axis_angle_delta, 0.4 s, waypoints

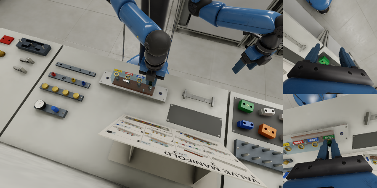R 436 132 948, 0 0 -100, -1 100 0, 14. L 249 494 966, 0 0 -100, -57 82 0, 64. Base. Camera 783 180 1534, -43 -11 -90, -30 95 3

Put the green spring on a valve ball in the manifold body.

right position: 0.0 0.0 -0.2; rotation: -0.02 -0.73 -0.68 0.1; gripper: 0.0
left position: -0.1 0.0 0.0
base: 0.0 0.0 0.0
